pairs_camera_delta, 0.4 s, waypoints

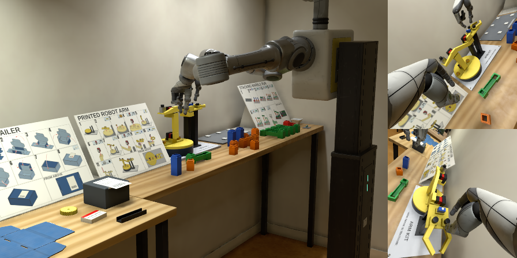R -11 -154 2567, 0 98 20, -86 10 -50, 14, tips 15 29 134, 17 71 135, 7 47 81, -11 43 71. L -46 -80 2196, 0 98 19, 50 17 -85, 12, tips 15 -30 135, 16 -71 136, 6 -47 80, -11 -44 71. Base. Camera 604, 0 -98 -20

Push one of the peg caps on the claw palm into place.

R: position x=+1 y=+6 z=+1 rotation rx=-0.2 ry=+0.0 rz=+0.0 grip=+1 thumb thumb_x=+0 thumb_y=+0 thumb_z=+0 index index_x=-1 index_y=+0 index_z=+1 middle middle_x=+0 middle_y=+0 middle_z=+0 ring ring_x=+0 ring_y=+0 ring_z=+0 | L: position x=+0 y=+0 z=+0 grip=-1 thumb thumb_x=+0 thumb_y=+0 thumb_z=+0 index index_x=+1 index_y=+0 index_z=+0 middle middle_x=+0 middle_y=+0 middle_z=+0 ring ring_x=+0 ring_y=+0 ring_z=+0 | base forward=+0 left=+0 turn_left=+0.0
